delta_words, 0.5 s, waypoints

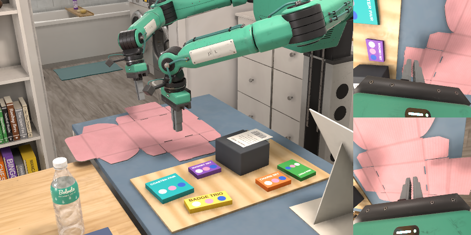R -157 574 1550, 12 96 -23, -41 26 87, 6. L -24 567 1258, 2 100 0, -43 0 90, 6. Base. Camera 676, -2 39 92, 100 5 0

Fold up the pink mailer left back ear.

R left 40 down 72 near 40 tipnear 4 tipright 1 close 6 L left 56 down 89 away 6 tipleft 1 close 6 B500500500
